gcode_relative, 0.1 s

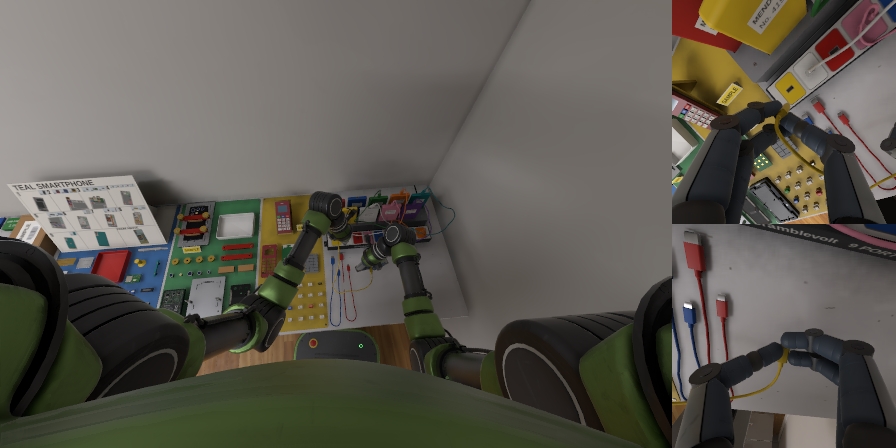R 401 -114 42, 1 0 -100, 40 -92 1, 0, tips 0 -9 129, 12 6 129, -12 10 131. L 488 23 129, 26 12 -96, -60 -75 -26, 0, tips 0 4 142, 12 -10 146, -12 6 142. Base. Head 3 62. Camera 98 2 953, 47 2 -88, 5 -100 0

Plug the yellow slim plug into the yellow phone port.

T1 G91 G1 X0.0 Y0.0 Z0.0 A0.0 B0.0 C0.0 S0.0
T2 G91 G1 X2.5 Y0.8 Z-8.2 A0.1 B0.5 C0.2 S0.0
